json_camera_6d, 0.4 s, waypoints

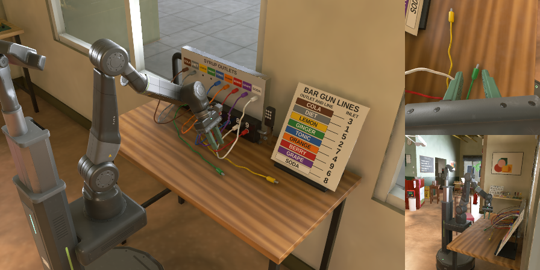R 60 35 1605, 41 87 26, -55 47 -69, 33. Base. Camera 1061, 0 -83 -56
{"arm": {"position": [0.060, 0.035, 1.605], "rotation": [0.726, -0.144, -0.672, -0.549, 0.467, -0.693], "gripper": 0.033}, "base": [0.000, 0.000, 0.000]}

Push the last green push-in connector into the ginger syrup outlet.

{"arm": {"position": [0.067, 0.137, 1.664], "rotation": [0.701, -0.133, -0.701, -0.584, 0.457, -0.671], "gripper": 0.033}, "base": [0.000, 0.000, 0.000]}
